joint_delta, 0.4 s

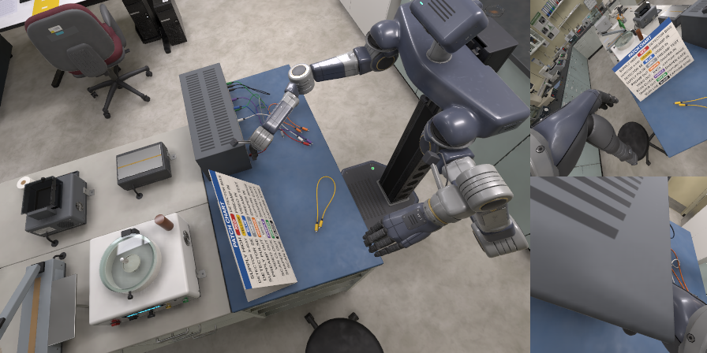R joints 5 79 -85 44 54 -97 139, 641 -126 895, 22 18 -96, -9 -98 -20, 0, tips 17 36 105, 19 57 108, 7 45 63, -10 43 56, -22 42 50. L joints 81 98 -30 87 90 -113 9, 374 432 1261, 0 0 -100, -100 0 0, 96, tips 15 12 123, 21 -106 124, 4 -106 125, -13 -107 122, -28 -104 102. Torso joints 568. Base. Camera 639 575 1994, -2 -47 -88, -96 27 -12

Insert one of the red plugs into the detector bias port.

R486503502468498513484501t503516491i504483489m500500500r500500500l501499501 L498500497498498502499500
